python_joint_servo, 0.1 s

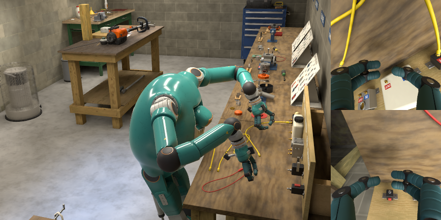R joints 37 78 -17 129 64 -91 -39, 438 -346 104, 41 -10 -90, 2 99 -10, 21, tips 0 -20 129, 12 18 130, -12 18 130. L joints 74 68 -59 129 59 -81 -51, 467 178 96, 48 -6 -87, 57 78 26, 21, tips 0 20 129, 12 -19 130, -12 -18 130. Torso joints 471. Base. Camera 520 -1679 954, -30 88 -38, 95 31 -3
right.servo_j([0.650, 1.355, -0.301, 2.245, 1.110, -1.596, -0.682])
right.gripper.move(0.021)
right.move_thumb(0.000, -0.020, 0.129)
right.move_index(0.012, 0.018, 0.130)
right.move_middle(-0.012, 0.018, 0.130)
left.servo_j([1.285, 1.183, -1.027, 2.256, 1.031, -1.420, -0.895])
left.gripper.move(0.021)
left.move_thumb(0.000, 0.020, 0.129)
left.move_index(0.012, -0.019, 0.130)
left.move_middle(-0.012, -0.018, 0.130)
torso.move(0.471)
base.move(0.000, 0.000, 0.000)

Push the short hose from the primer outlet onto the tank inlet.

right.servo_j([0.650, 1.355, -0.301, 2.244, 1.110, -1.595, -0.683])
left.servo_j([1.366, 1.040, -1.074, 2.193, 1.104, -1.465, -1.039])
